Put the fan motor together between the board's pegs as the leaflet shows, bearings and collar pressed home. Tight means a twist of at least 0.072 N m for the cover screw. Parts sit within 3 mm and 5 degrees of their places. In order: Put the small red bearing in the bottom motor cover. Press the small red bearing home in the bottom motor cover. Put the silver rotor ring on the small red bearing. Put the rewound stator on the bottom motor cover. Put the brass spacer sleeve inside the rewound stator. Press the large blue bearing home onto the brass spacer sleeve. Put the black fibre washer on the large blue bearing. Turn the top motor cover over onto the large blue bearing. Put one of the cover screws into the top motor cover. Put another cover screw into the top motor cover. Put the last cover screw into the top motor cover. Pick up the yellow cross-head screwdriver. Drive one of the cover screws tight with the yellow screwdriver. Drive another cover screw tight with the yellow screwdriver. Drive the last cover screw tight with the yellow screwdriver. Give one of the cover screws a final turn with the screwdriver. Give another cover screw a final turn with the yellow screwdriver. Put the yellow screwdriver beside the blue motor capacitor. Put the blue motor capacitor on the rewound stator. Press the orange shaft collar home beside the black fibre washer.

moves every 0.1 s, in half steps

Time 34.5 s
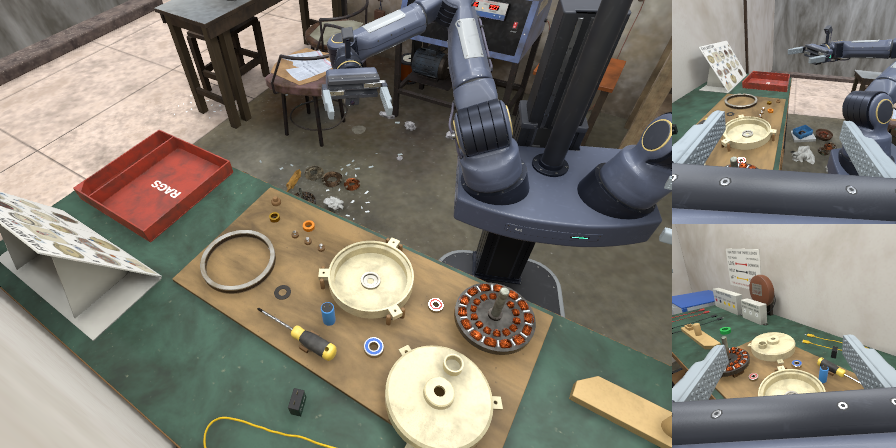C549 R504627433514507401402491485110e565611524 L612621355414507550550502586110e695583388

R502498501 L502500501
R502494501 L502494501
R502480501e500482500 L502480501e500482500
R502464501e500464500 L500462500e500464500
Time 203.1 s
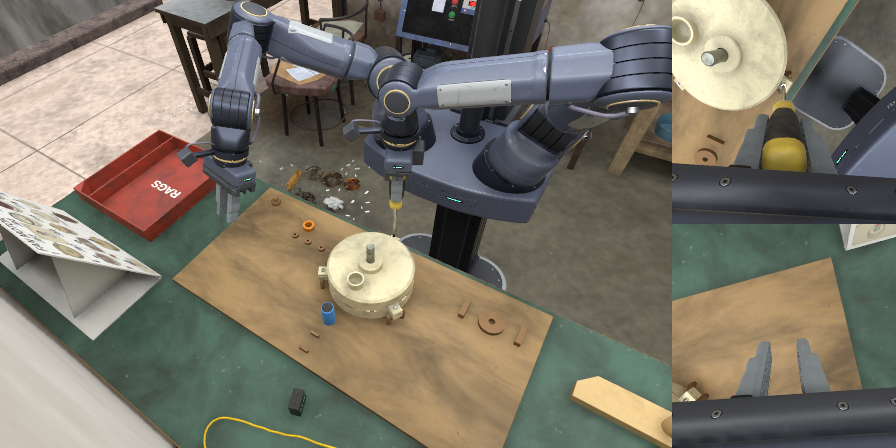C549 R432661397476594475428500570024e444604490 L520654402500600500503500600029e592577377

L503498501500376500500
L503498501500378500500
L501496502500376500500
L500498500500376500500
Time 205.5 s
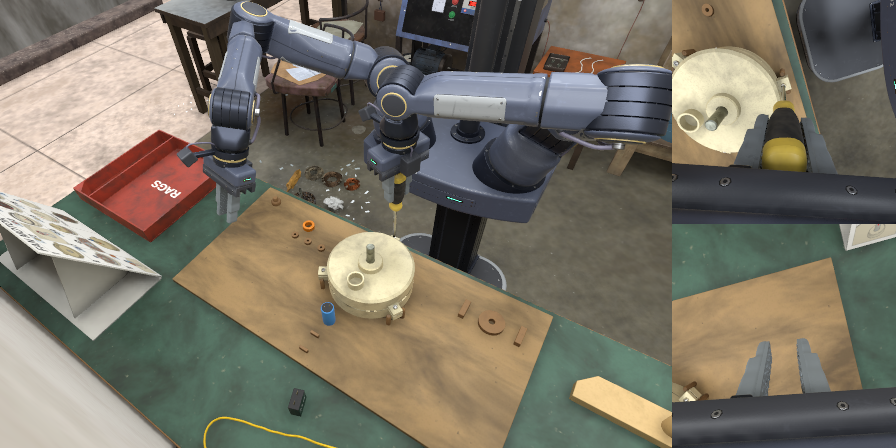C549 R431661397476594475428500570024e444604490 L520655401501600500590499544029e590587368

L502504499501626502500
L502504499501624502500
L502506499501624502500
L502504499500626500500e485552474
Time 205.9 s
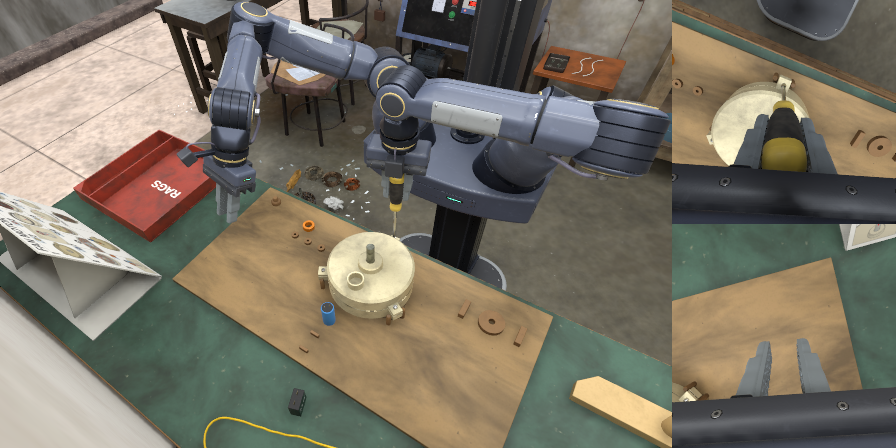C549 R432661397476594475428500570024e444605490 L520655401500600500591500459029e588596363

L500504500500628500500
L500504500500626500500
L503506501501618502500
L503504501501574502500
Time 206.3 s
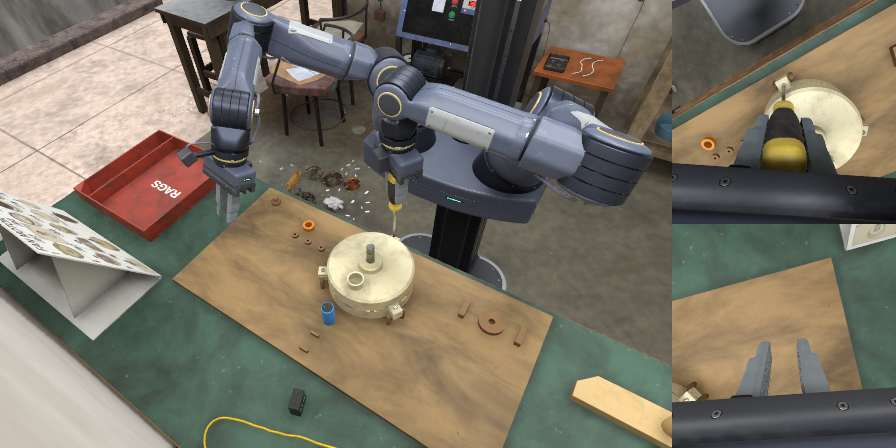C549 R431661397476594475428500570024e444605490 L519655401500600500528500404029e585605359

L503504501500532500500
hold
hold
L503496501
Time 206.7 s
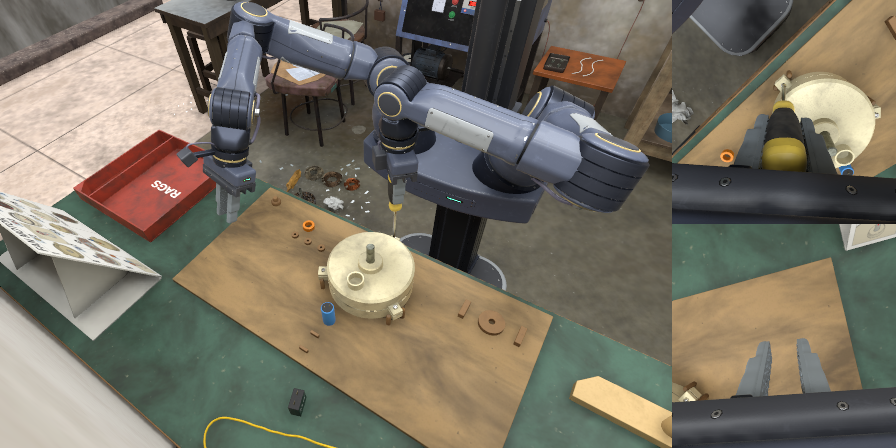C549 R431661397476594475428500570024e444605490 L519655401500600500515500401029e584606359

L503490501500494500500e502500499
L503490501501452502500e507488503
L504494499500406500500e514470510
L504498499500384500500
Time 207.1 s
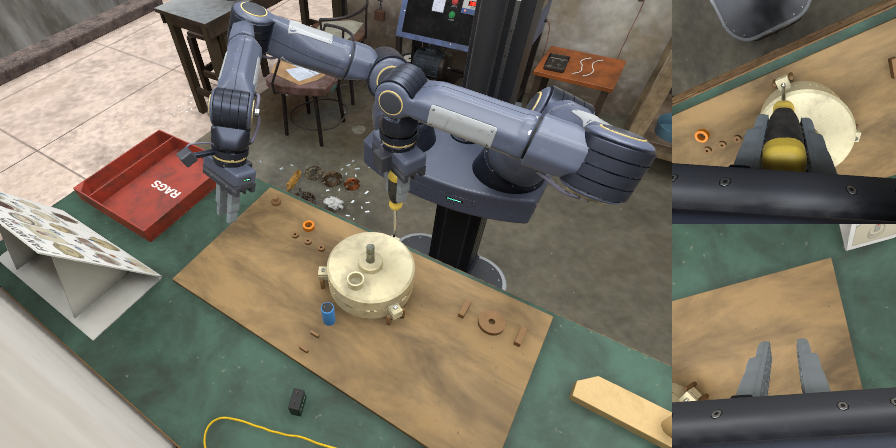C549 R432661397476594475428500570024e444604490 L520654401501600500555500417029e585603360

L503496501498378501500
L504496502498376501500e515458519
L504498502500378500500
L504500502500380500500
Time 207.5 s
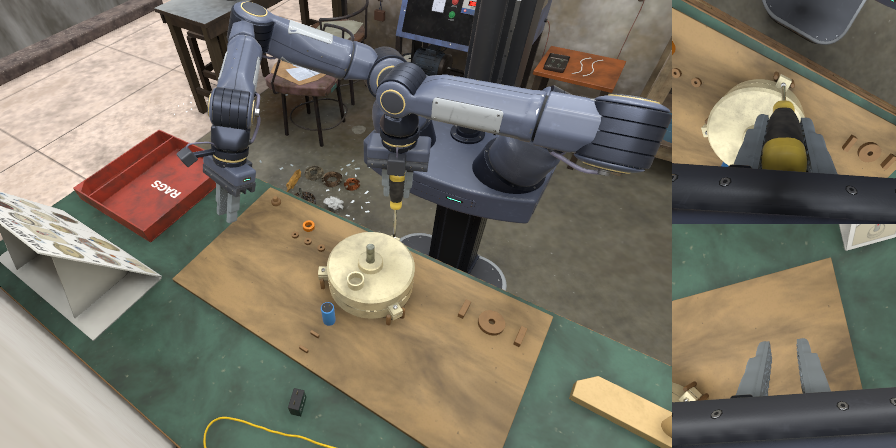C549 R431661397476594475428500570024e444604490 L520654401501600500600499490029e588594364

L503498501500378500500
L503498501501378502500
L503498501499378503500
L504498502498376501500e508464529
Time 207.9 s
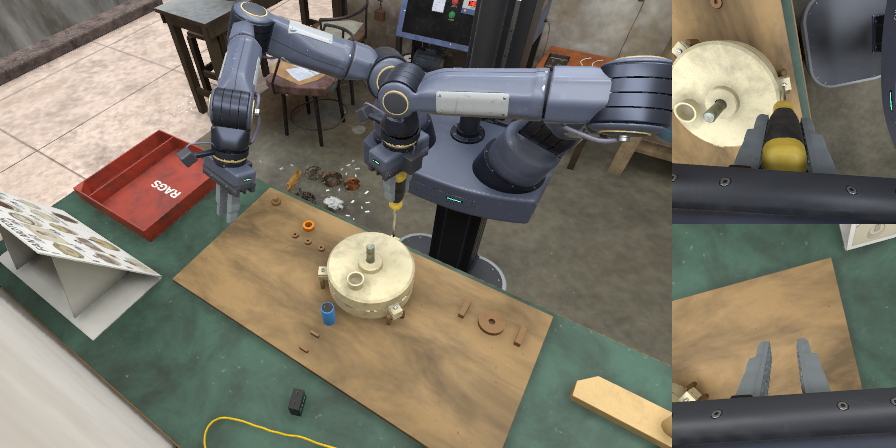C549 R432661397476594475428500570024e444604490 L520654401500600500571500570029e591584370

L504498502500378500500
L503498501500378500500
L501498502500378500500
L502498503500378500500
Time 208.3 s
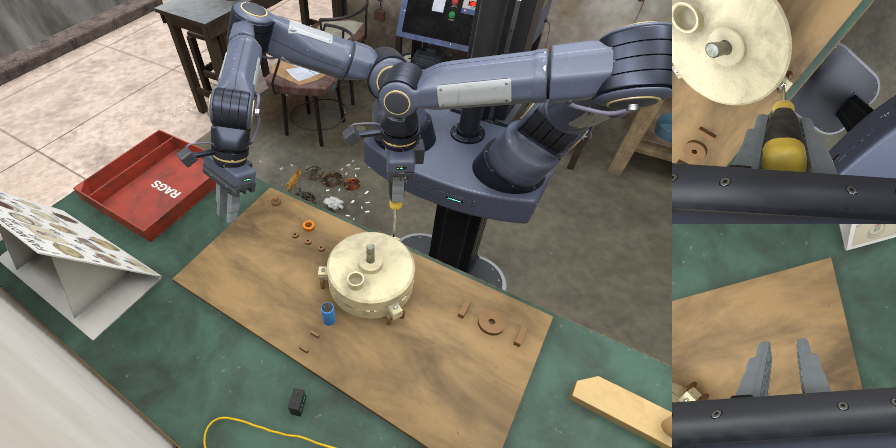C549 R431661397476594475428500570024e444604490 L520654401500600500491500600029e592577377

L501498502500376500500
L501498502500378500500
L500498500498378501500
L503498501498378501500
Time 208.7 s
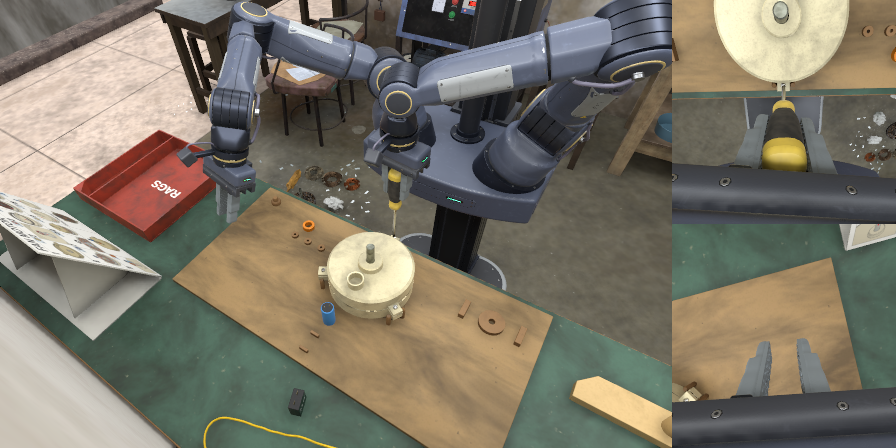C549 R431661397476594475428500570024e444604490 L520654402500600500417500556029e592571384

L503498501500376500500
L503498501500378500500
L500498500500388500500
L500504500500426500500
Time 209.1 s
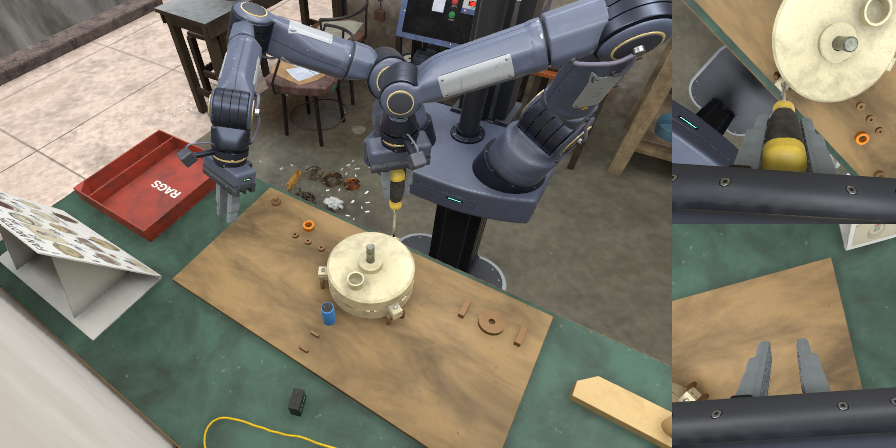C549 R431661397476594475428500570024e444605490 L519654401500600500403500478029e592566391

L503510501500478500500e494506495
L506510501500544500500
L503506501500594500500
L503504501500620500500
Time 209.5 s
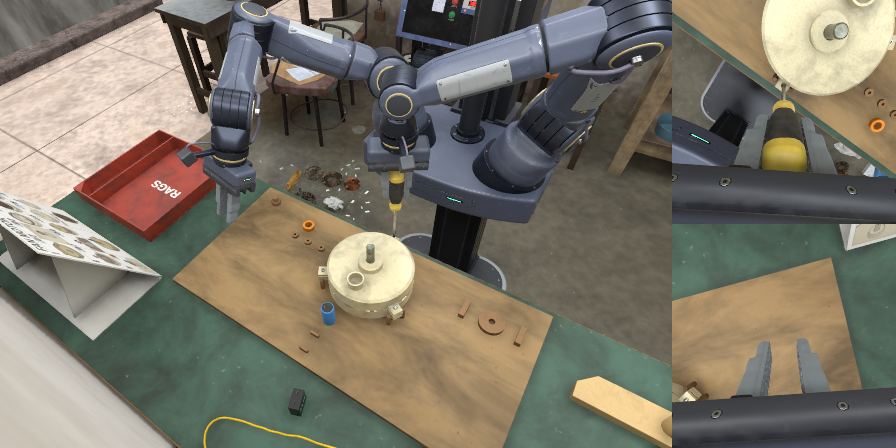C549 R432661397476594475428500570024e444605490 L519655402501600500401501515029e591568388

L504504499500624500500
L504504499501626502500
L504504499501626502500
L504504499501626502500
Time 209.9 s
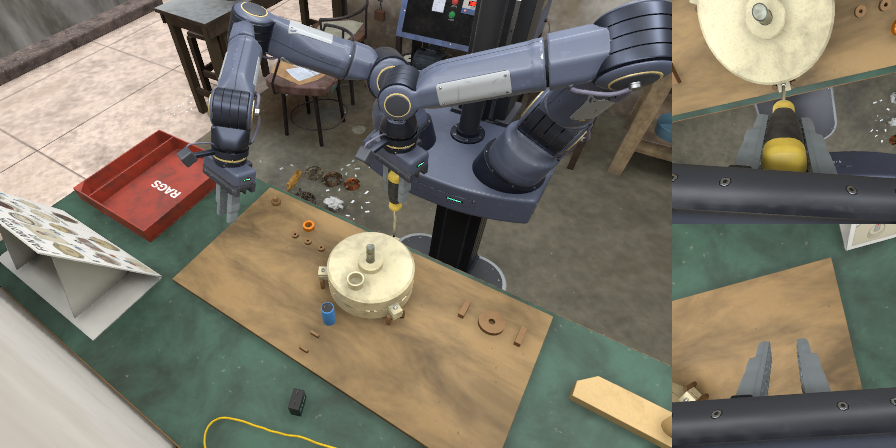C549 R431661397476594475428500570024e444605490 L520655402501600500439500580029e592573382

L504504499500626500500
L504504499500628500500e498538458
L504504499501624502500
L503504498501624502500
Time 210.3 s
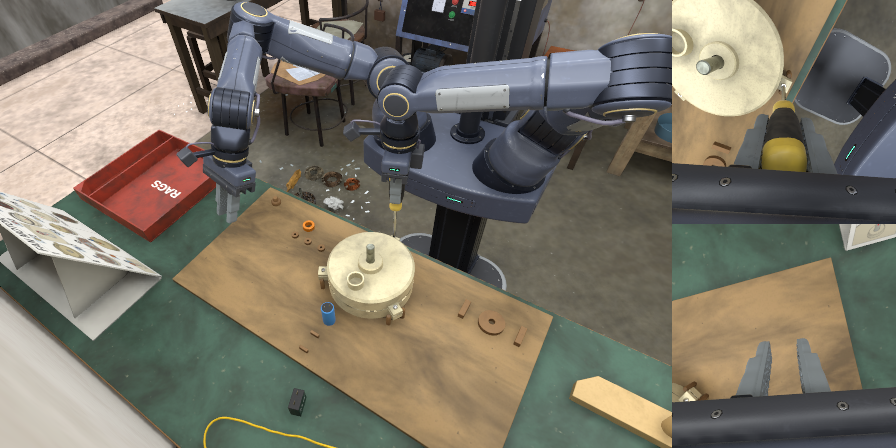C549 R431661397476594475428500570024e444605490 L520655401500600500524500597029e591579375

L502504499500624500500
L502504499500622500500
L502504499501622502500
L503504498501624502500e492550464
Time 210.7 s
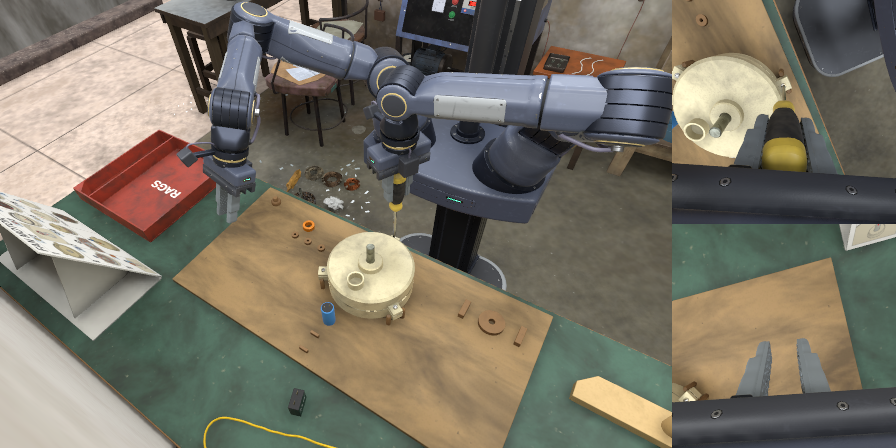C549 R431661397476594475428500570024e444605490 L520655401500600500594500534029e590587368

L502504499501626502500
L502504499500626500500
L500504500500624500500
L502504499500622500500
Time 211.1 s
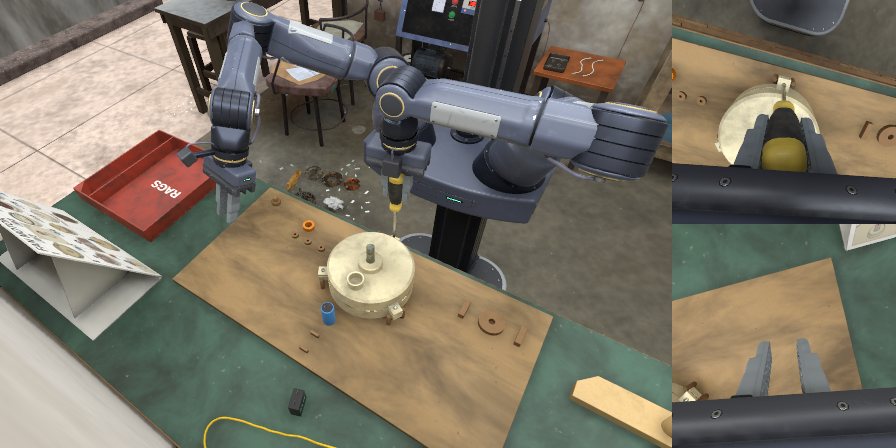C549 R431661397476594475428500570024e444605490 L520655401500600500591500458029e588596363

L502504499501624502500e486552476
L503504501501622502500
L501504502500618500500
L501504502500576500500
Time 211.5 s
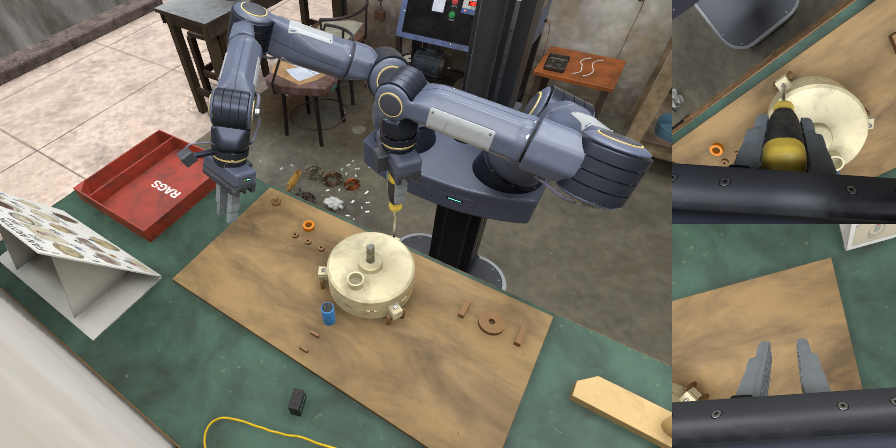C549 R432661397476594475428500570024e444604490 L520655401500600500527500404029e585605359

L503504501500530500500
hold
hold
L503496501
L503490501500494500500
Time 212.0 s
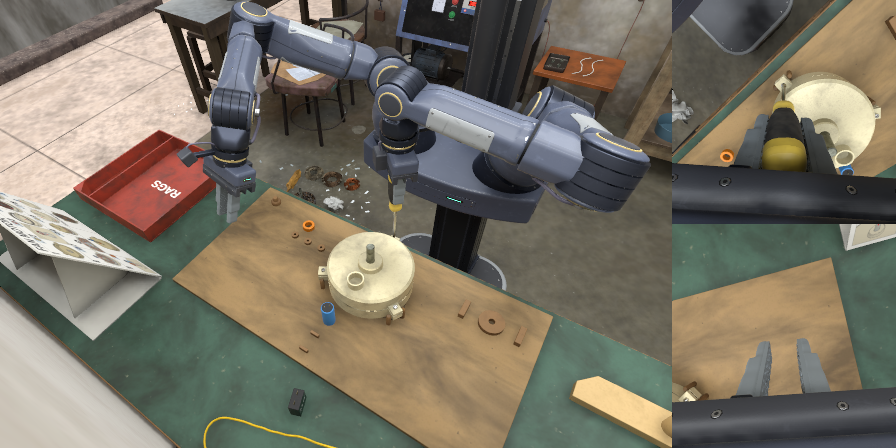C549 R431661397476594475428500570024e444605490 L520655401500600500515500401029e584606359

L503490501500452500500e506484505
L503494501500406500500e511472509
L503496501500384500500
L503498501500380500500
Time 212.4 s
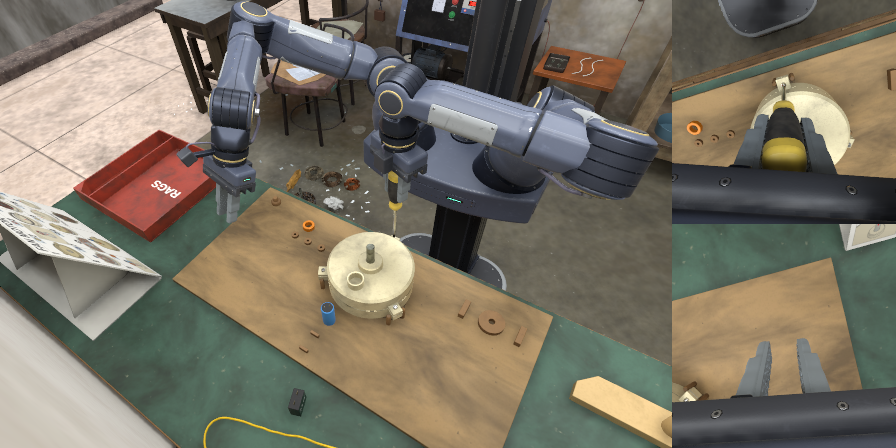C549 R431661397476594475428500570024e444604490 L520654401501600500564500423029e586600361

L504498499498376501500
L506498501498378501500e515460521
L504498502500380500500
L504498502501378502500
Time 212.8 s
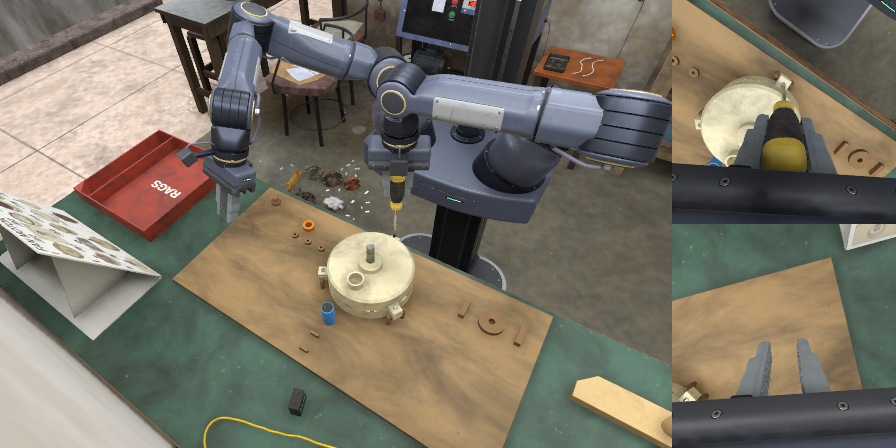C549 R432661397476594475428500570024e444605490 L520654401501600500600499500029e589591366

L503498501500376500500
L504498502500378500500
L502498503500376500500e506464530
L502498503498376501500
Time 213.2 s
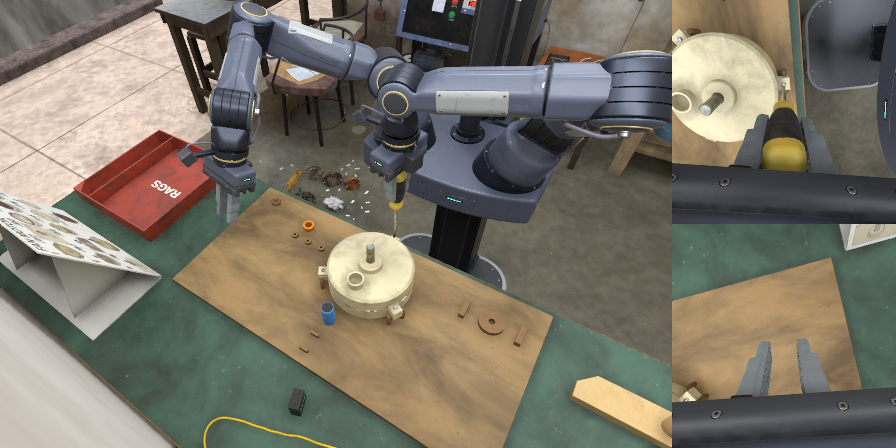C549 R431661397476594475428500570024e444605490 L520654401500600500563499578029e591582372

L501498502498376501500
L501498502498378501500
L501498502500378500500
L503498501500378500500
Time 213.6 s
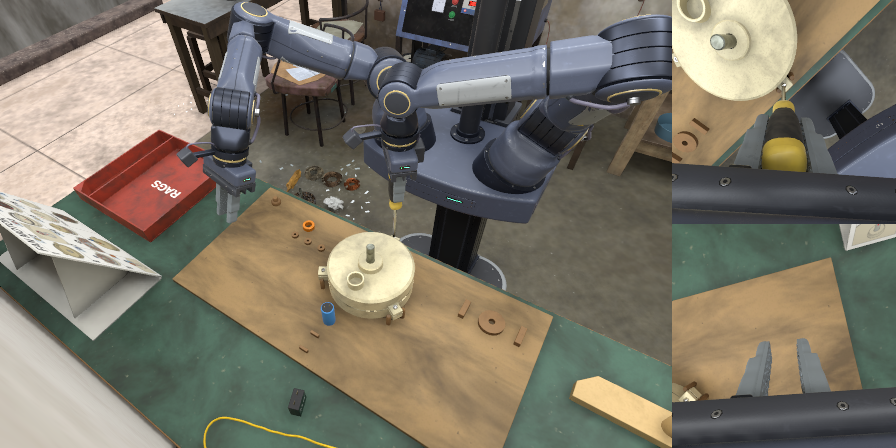C549 R431661397476594475428500570024e444605490 L520654402500600500481500598029e592575379

L503498501500376500500
L501498502500378500500e499480527
L501498502500378500500
L500498500498380501500
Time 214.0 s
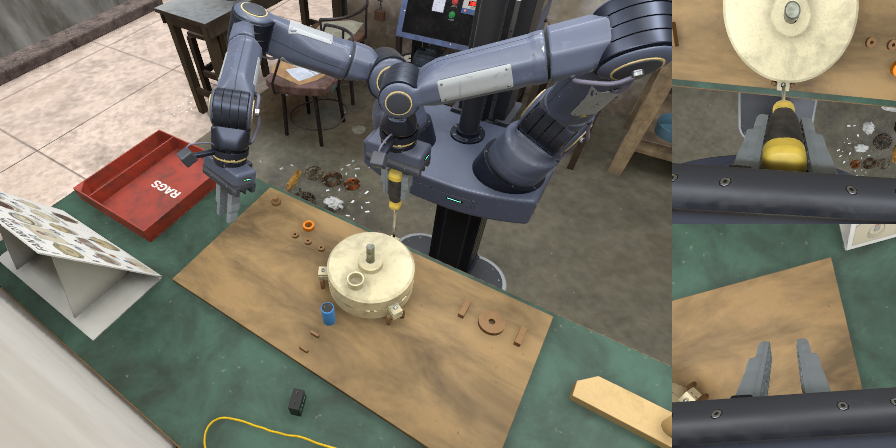C549 R431661397476594475428500570024e444605490 L520654402500600501411500546029e592570386

L503498501498380501500
L503498501500386500500
L503504501500428500500
L502510499500480500500
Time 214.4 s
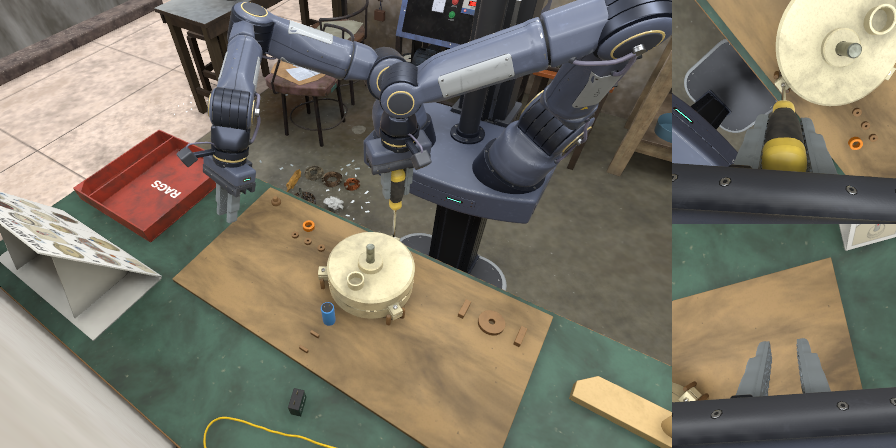C549 R431661397476594475428500570024e444605490 L519654401500600500403500477029e592566392

L503510501500544500500
L503506501500594500500
L503504501500618500500
L504504499501624502500
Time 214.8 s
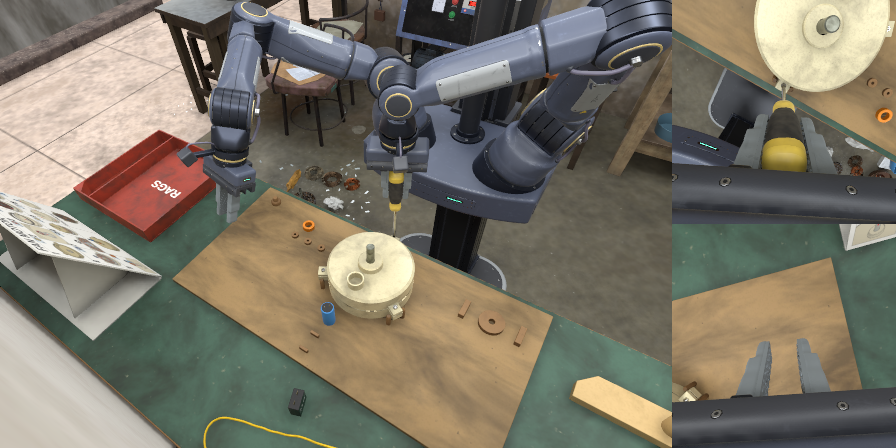C549 R431661397476594475428500570024e444605490 L519655402501600500403501526029e591569388

L504504499501624502500e502528460
L504504499501624502500
L504504499498624501500
L504504499499626503500
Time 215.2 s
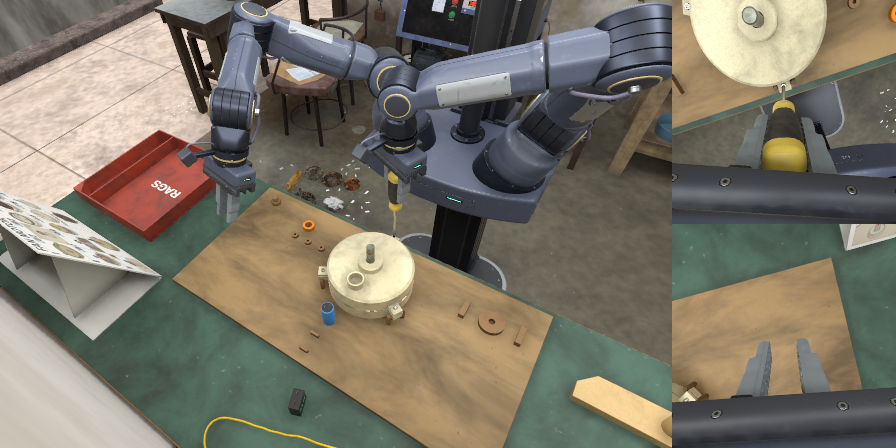C549 R431661397476594475428500570024e444605490 L520656402501600500448500586029e592574380

L504504499501626502500
L502504499500624500500
L502504499500624500500
L503504498501624502500e495544460
